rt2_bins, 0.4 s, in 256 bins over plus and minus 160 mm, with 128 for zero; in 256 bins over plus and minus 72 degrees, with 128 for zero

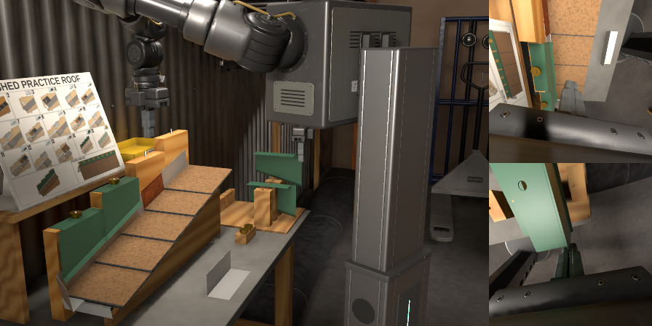R 469 -378 228, 0 0 -100, 43 -90 0, 1. L 440 301 415, 0 0 -100, -97 -26 0, 0. Base. Camera -683 1040 652, 70 -68 -24, -70 -71 -1

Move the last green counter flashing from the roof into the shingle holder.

0 126 132 70 128 128 128 255 128 128 128 128 128 128 255 128 128 128
